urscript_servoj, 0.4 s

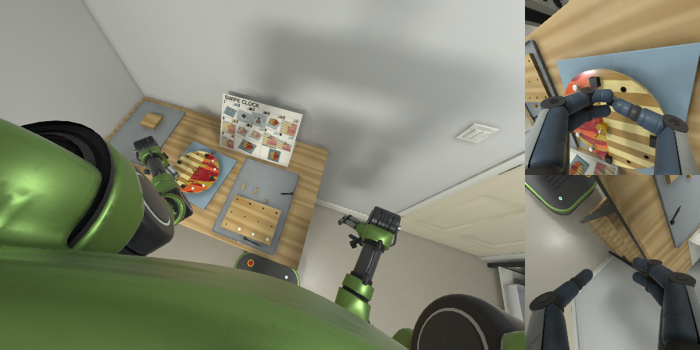R joints 11 -14 110 -14 -102 -69, 384 -252 978, 24 35 -91, 52 74 42, 56, tips 0 -37 145, 12 36 147, -12 36 147. L joints 54 19 65 -4 -69 -163, 364 589 933, -14 -40 -91, 31 85 -42, 0, tips 0 9 129, 12 -7 131, -12 -9 131. Torso joints 842. Base. Camera 91 23 1828, 43 16 -89, 34 -94 0
servoj([0.1986, -0.2412, 1.9195, -0.2410, -1.7788, -1.1990]) # right
rq_move(142) # right
set_thumb([0.000, -0.037, 0.145]) # right
set_index([0.012, 0.036, 0.147]) # right
set_middle([-0.012, 0.036, 0.147]) # right
servoj([0.9339, 0.3296, 1.1296, -0.0726, -1.2085, -2.8372]) # left
rq_move(255) # left
set_thumb([0.000, 0.009, 0.129]) # left
set_index([0.012, -0.007, 0.131]) # left
set_middle([-0.012, -0.009, 0.131]) # left
set_torso([0.842])
set_base([0.000, 0.000, 0.0000])

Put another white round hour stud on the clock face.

servoj([0.1988, -0.2423, 1.9210, -0.2415, -1.7786, -1.1992]) # right
servoj([0.9401, 0.3540, 1.0513, -0.0769, -1.1486, -2.8382]) # left
set_thumb([0.000, 0.008, 0.128]) # left
set_index([0.012, -0.007, 0.130]) # left
set_middle([-0.012, -0.007, 0.130]) # left
set_base([0.000, 0.000, -0.0002])
